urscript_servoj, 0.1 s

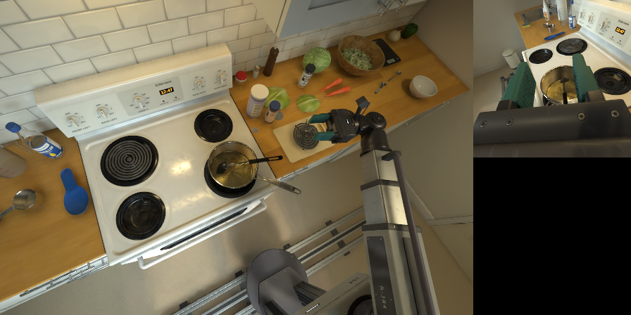R joints 30 95 76 89 -101 -90, 604 -116 394, 34 94 -2, 94 -34 0, 50. Torso joints 842. Base. Camera 440 308 937, 29 -25 -92, -43 -90 11
servoj([0.5288, 0.095, 0.076, 1.5484, -1.7578, -1.5719])
rq_move(121)
set_torso([0.842])
set_base([0.000, 0.000, 0.0000])

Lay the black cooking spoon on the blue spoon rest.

servoj([0.5287, 0.095, 0.076, 1.5404, -1.7577, -1.5734])
set_torso([0.815])
